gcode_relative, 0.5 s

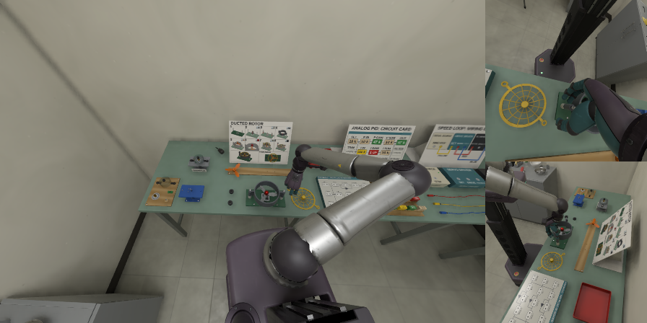R 398 -219 156, 24 -23 -94, -79 52 -33, 41, tips 15 19 124, 24 75 125, 6 75 125, -10 40 66, -22 39 59. Base. Head -10 52. Camera 16 139 941, 61 -11 -79, -17 -99 0

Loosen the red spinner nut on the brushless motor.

G91 G1 X18.0 Y96.3 Z-4.6 A11.2 B7.7 C-55.4 S41.1
